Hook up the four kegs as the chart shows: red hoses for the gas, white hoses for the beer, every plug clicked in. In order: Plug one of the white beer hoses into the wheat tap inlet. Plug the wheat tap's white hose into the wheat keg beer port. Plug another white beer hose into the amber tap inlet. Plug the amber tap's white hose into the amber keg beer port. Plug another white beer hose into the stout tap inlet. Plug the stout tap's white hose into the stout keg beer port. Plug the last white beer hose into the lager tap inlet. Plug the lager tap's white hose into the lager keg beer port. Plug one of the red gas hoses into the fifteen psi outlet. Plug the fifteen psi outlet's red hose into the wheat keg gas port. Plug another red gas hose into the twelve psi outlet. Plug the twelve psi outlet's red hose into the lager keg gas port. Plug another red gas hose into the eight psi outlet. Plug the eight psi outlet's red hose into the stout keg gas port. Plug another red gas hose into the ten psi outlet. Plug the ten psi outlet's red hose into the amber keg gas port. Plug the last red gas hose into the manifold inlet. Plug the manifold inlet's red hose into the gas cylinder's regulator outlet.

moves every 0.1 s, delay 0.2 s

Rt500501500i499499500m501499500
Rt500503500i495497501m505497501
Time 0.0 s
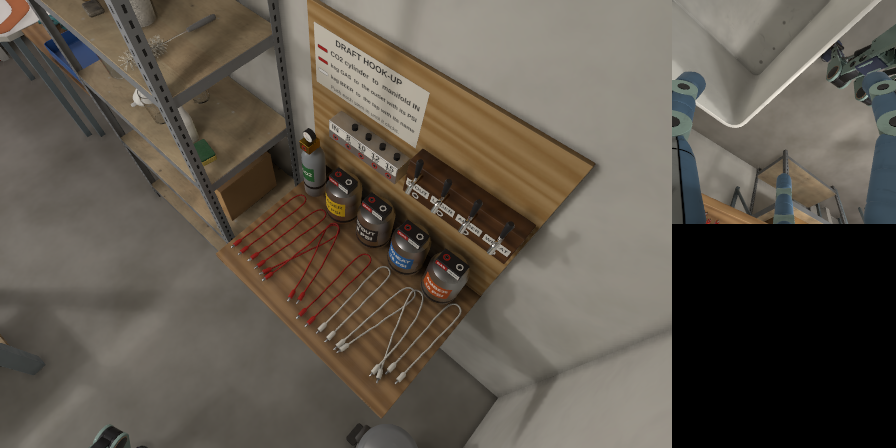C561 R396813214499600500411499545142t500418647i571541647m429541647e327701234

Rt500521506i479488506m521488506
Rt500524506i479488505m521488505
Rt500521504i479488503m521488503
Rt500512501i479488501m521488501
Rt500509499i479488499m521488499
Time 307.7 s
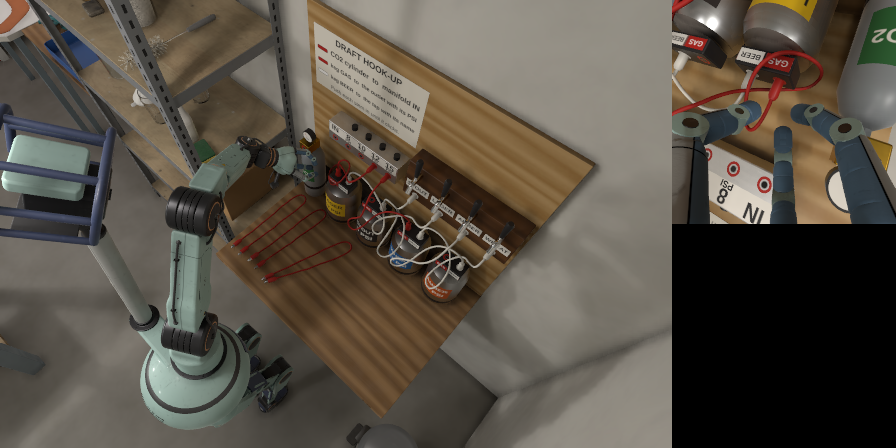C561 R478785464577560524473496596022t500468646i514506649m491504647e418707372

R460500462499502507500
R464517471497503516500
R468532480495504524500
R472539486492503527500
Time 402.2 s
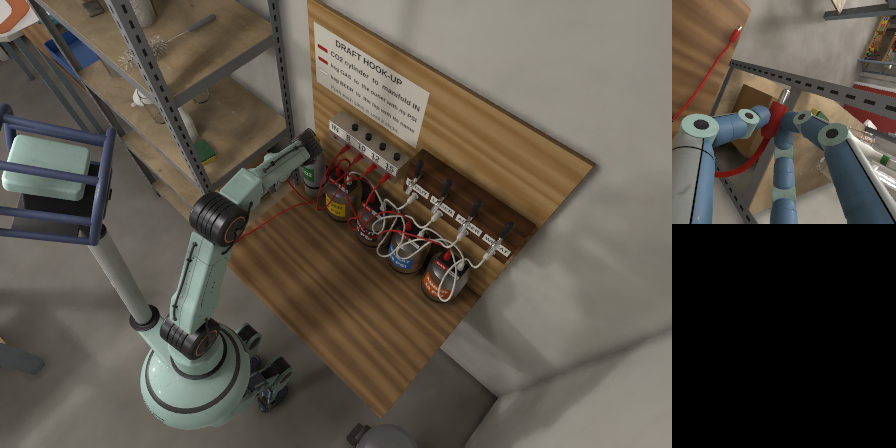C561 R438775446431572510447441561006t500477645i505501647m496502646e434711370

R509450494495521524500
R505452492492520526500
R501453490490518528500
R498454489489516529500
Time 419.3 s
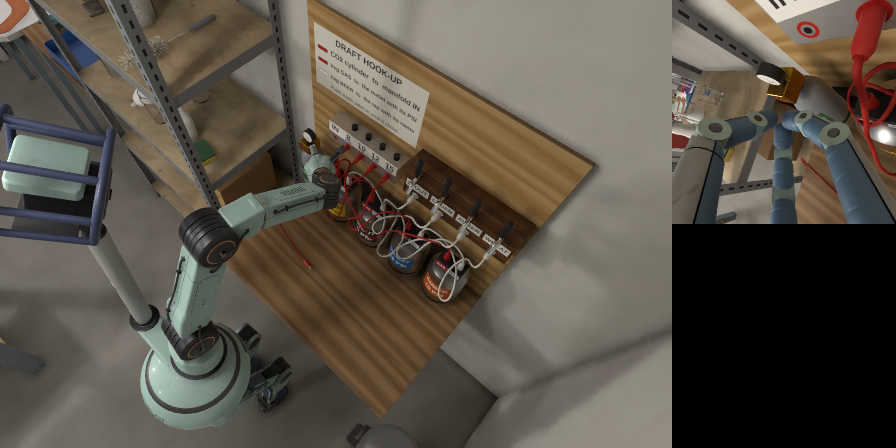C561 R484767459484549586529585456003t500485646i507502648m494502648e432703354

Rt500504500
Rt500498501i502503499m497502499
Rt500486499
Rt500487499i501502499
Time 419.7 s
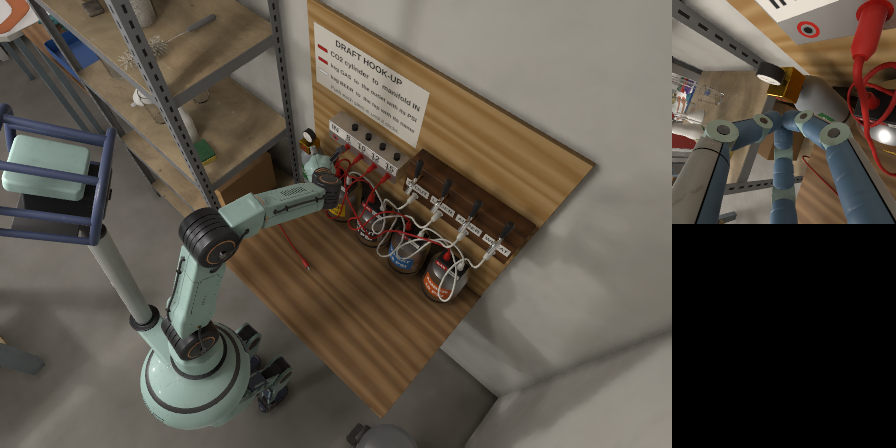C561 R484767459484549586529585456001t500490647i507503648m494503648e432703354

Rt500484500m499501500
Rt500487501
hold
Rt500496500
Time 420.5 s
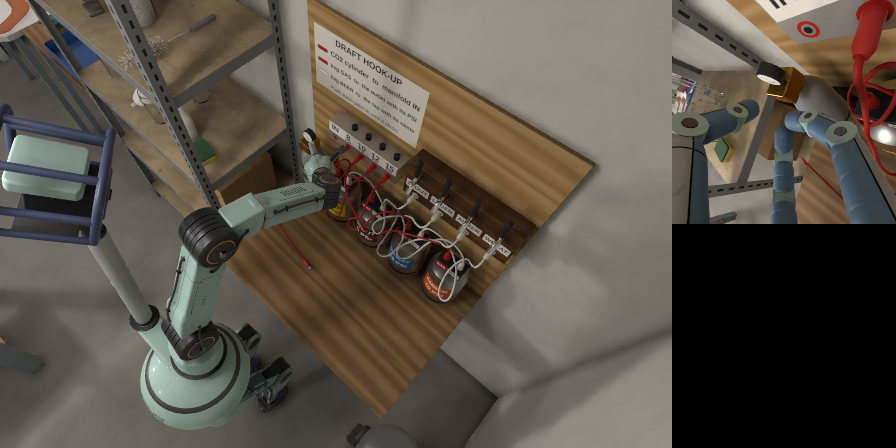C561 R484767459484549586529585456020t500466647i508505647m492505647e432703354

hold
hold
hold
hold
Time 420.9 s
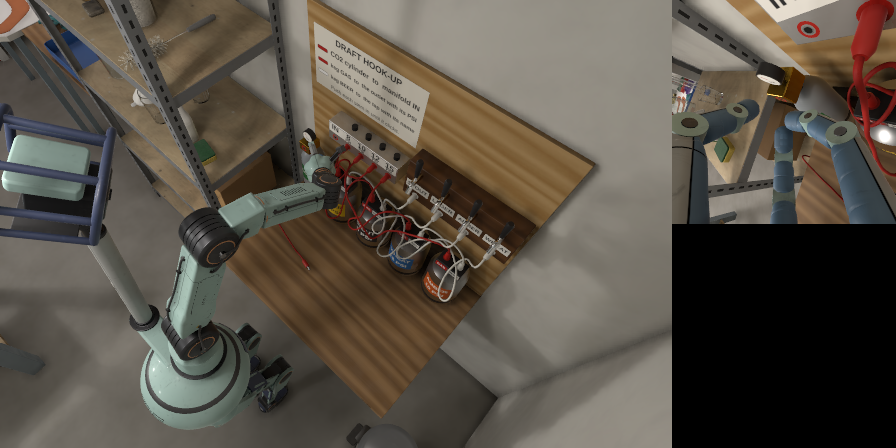C561 R484767459484549586529585456020t500466647i508505647m492505647e432703354

hold
hold
hold
hold
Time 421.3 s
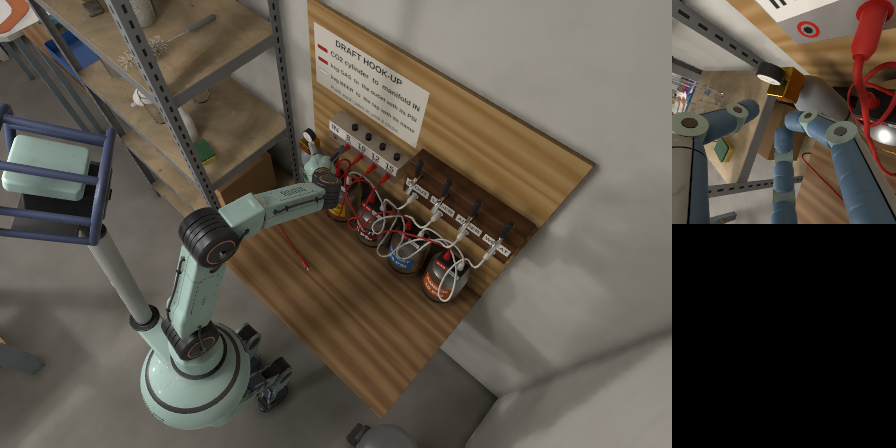C561 R484767459484549586529585456020t500466647i508505647m492505647e432703354

hold
hold
hold
hold
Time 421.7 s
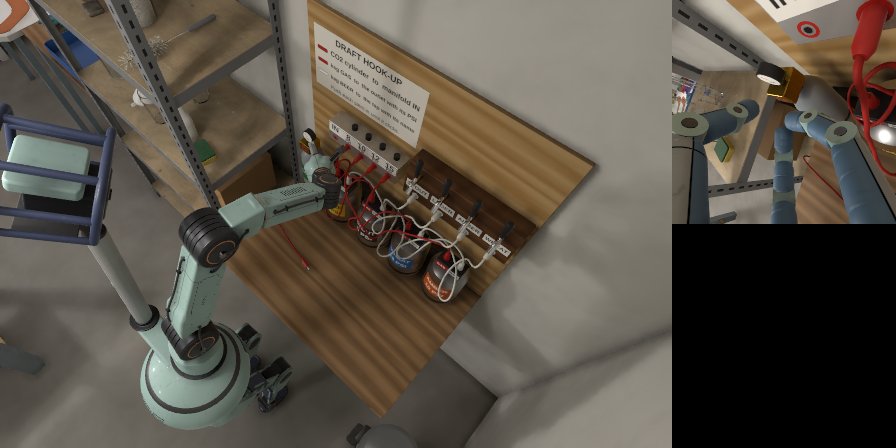C561 R484767459484549586529585456020t500466647i508505647m492505647e432703354

hold
hold
hold
hold
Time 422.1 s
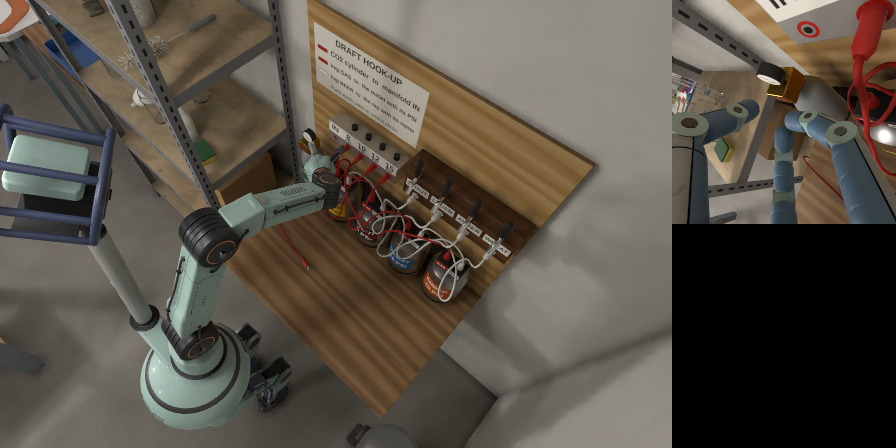C561 R484767459484549586529585456020t500466647i508505647m491505647e432703354

hold
hold
hold
hold
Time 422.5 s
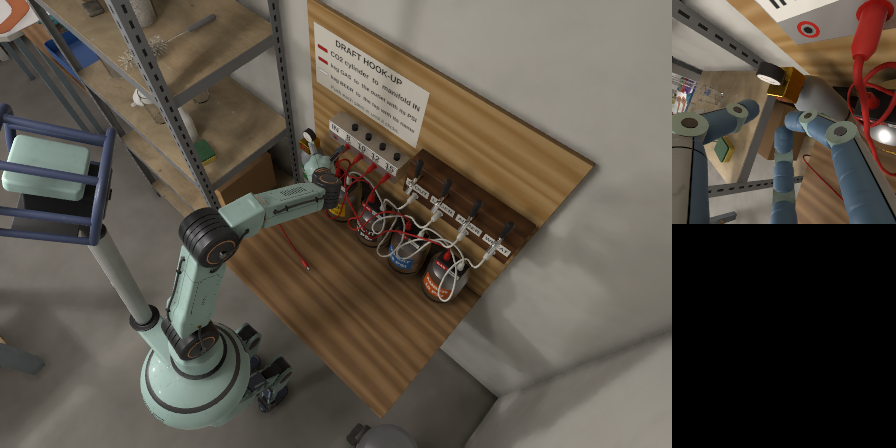C561 R484767459484549586529585456020t500466647i508505647m491505647e432703354

hold
hold
hold
hold
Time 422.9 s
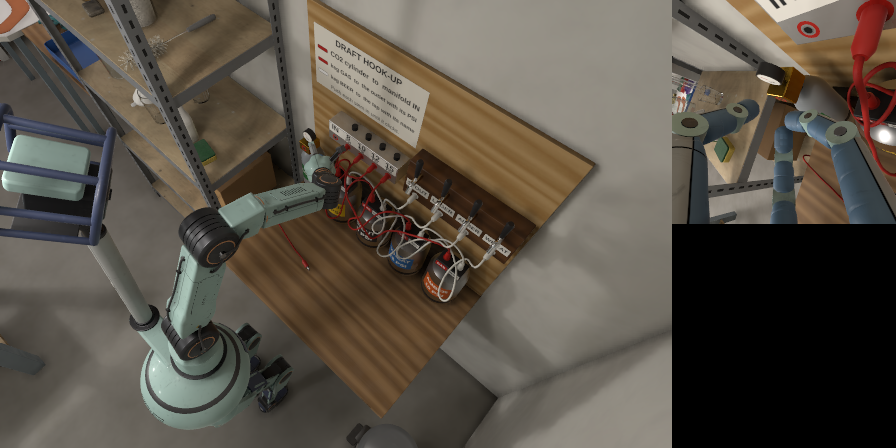C561 R484767459484549586529585456020t500466647i508505647m492505647e432703354

hold
hold
hold
hold
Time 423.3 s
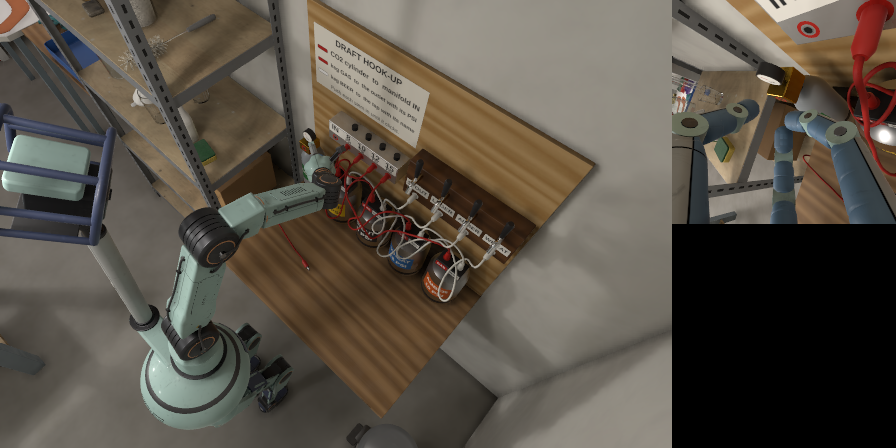C561 R484767459484549586529585456020t500466647i508505647m492505647e432703354

hold
hold
hold
hold
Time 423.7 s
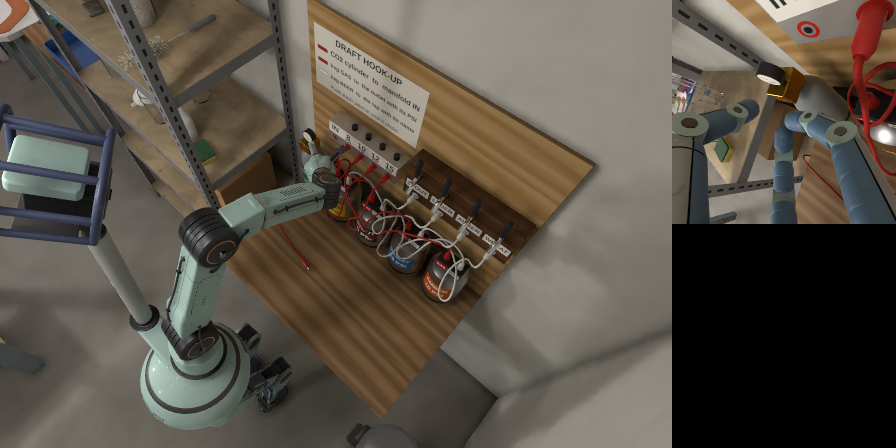C561 R484767459484549586529585456020t500466647i508505647m492505647e432703354

hold
hold
hold
hold
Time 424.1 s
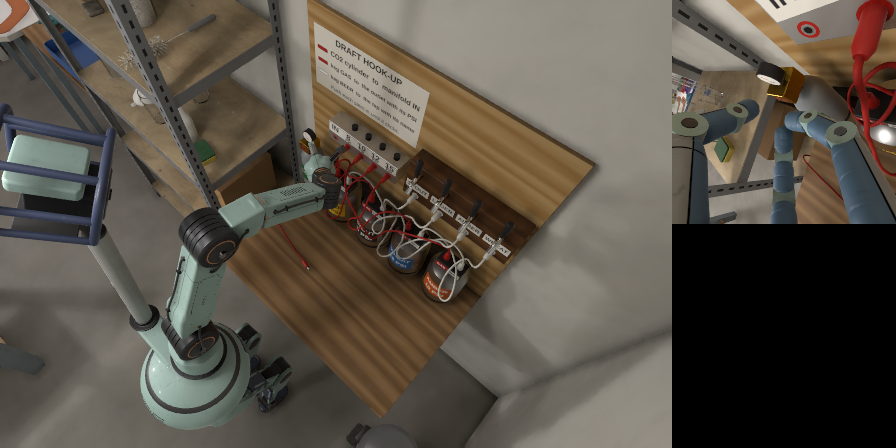C561 R484767459484549586529585456020t500466647i508505647m491505647e432703354

hold
hold
hold
hold
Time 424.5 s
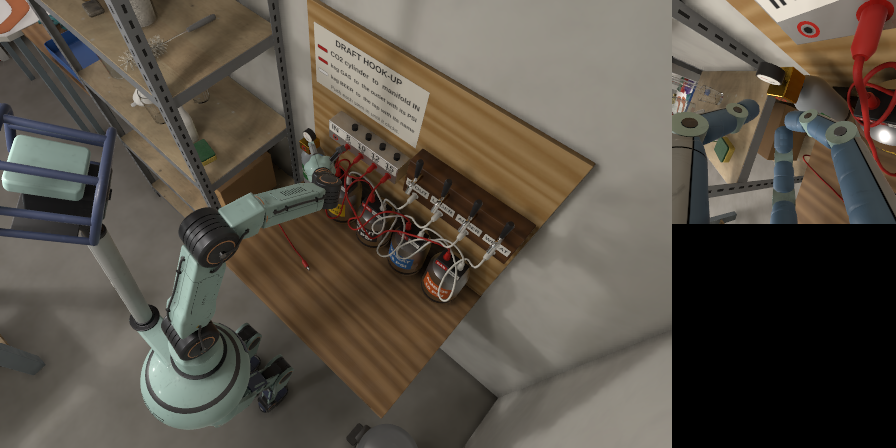C561 R484767459484549586529585456020t500466647i508505647m491505647e432703354

hold
hold
hold
R493503501501494495500
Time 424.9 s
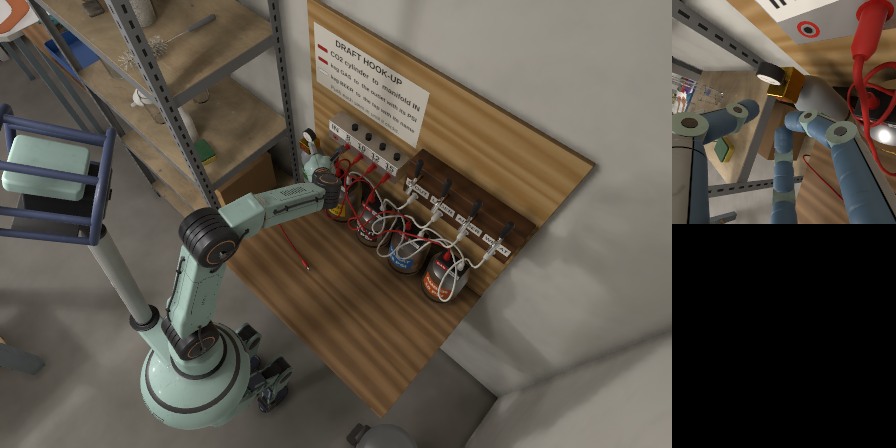C561 R484767459484549586529585456020t500466647i508505647m492505647e432703354

R485507503501488490500
R477511504502482486500
R472513504504478482500
R470516503505476481500
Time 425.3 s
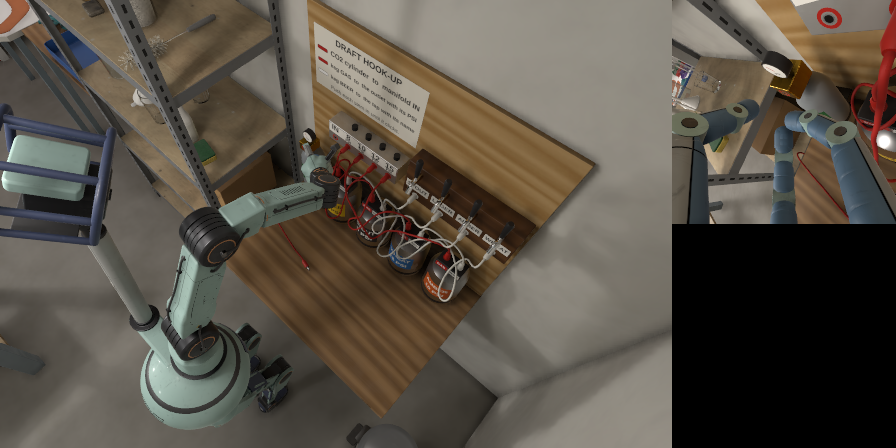C561 R480769460479550584543582462020t500466647i508505647m492505647e432703355

R468518503505474481500
R468521501505473481500
R469522499505473481500
R471524496506472482500
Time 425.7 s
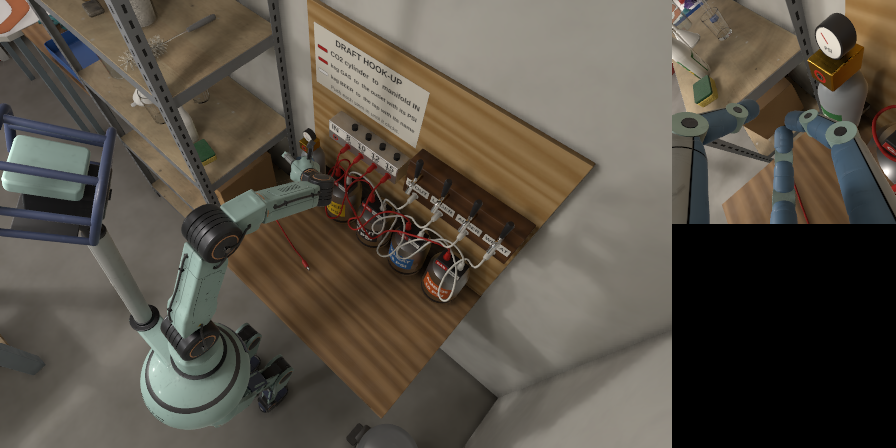C561 R466776461464552577573567489020t500466647i508505647m492505647e433705358

R473526494507471483500
R476526492507472483500
R477527491507472483500
R480527489507471484500
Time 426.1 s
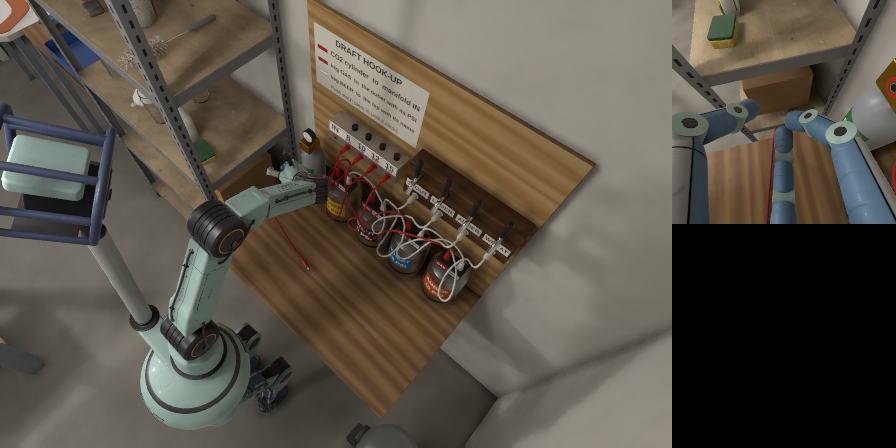C561 R453787459448557564585544529020t500466647i508505647m492505647e434707362

R483528486507471484500
R485528485507471485500
R486529483506470485500
R489529482506469486500
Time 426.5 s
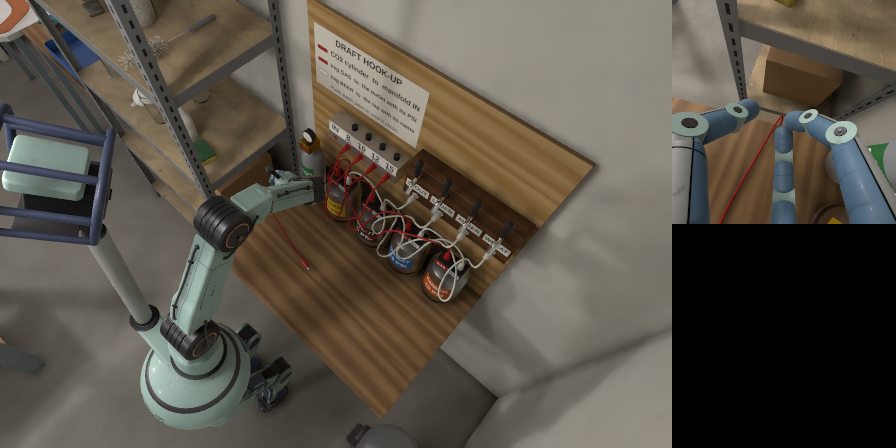C561 R444799453439564547572519567020t500466647i508505647m492505647e436710367

R491528481507470487500
R493528480507469488500
R493529479506468488500
R495527480506469490500
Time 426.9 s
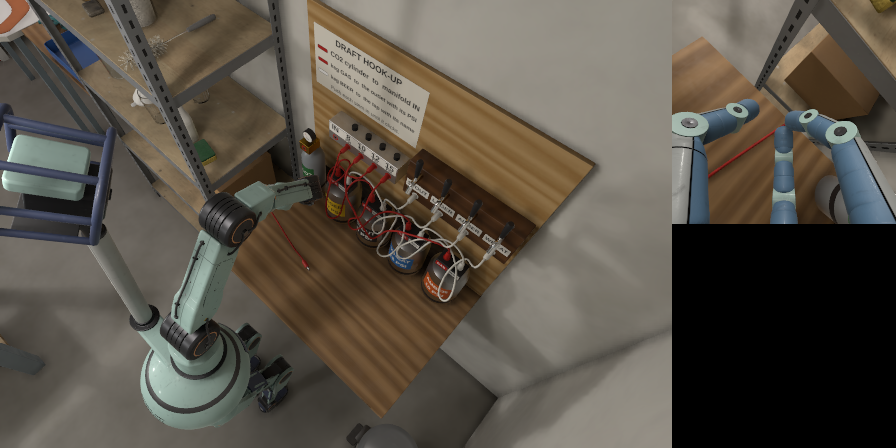C561 R440812444437573526536498593020t500466647i508505647m492505647e437713371

R497527478506468491500
R500526479505467491500
R501525479505467492500
R503523480504467493500
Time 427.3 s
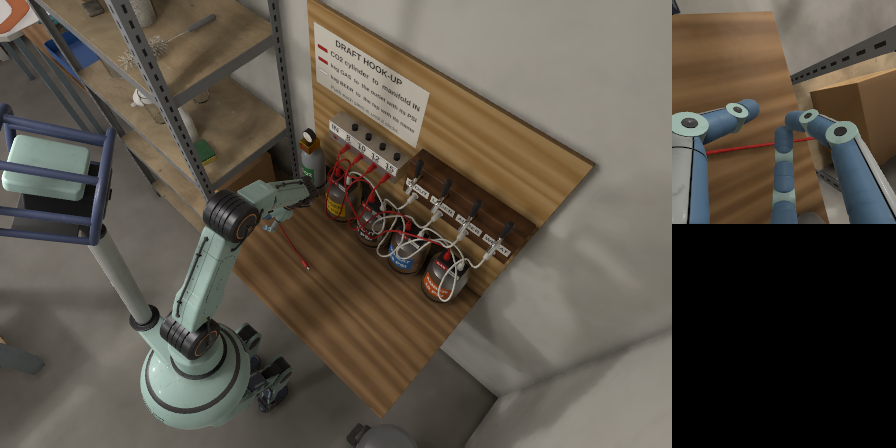C561 R438824434441580504488486598020t500466647i508505647m492505647e438717376

R506521480504467493500
R509520481504466494500
R511518482503466495500
R513515483501466495500
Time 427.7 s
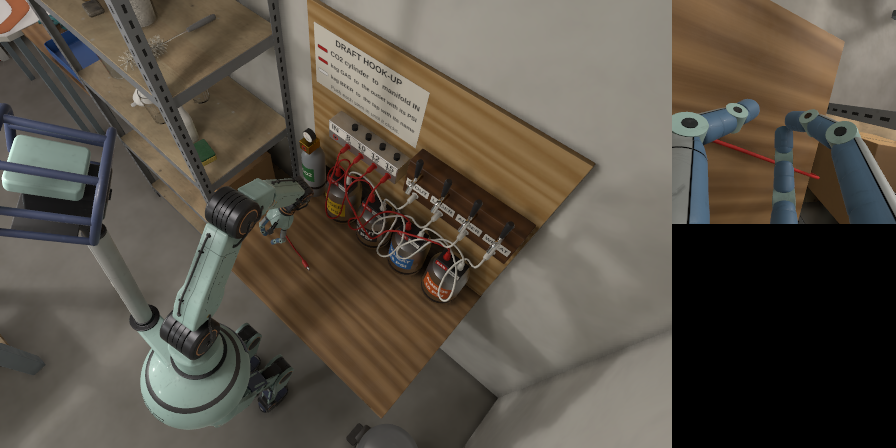C561 R441834424453586483440483578020t500466647i508505647m492505647e438720380

R516513483501465494500
R518509485500466495500
R520507486499466495500
R523505488498466495500
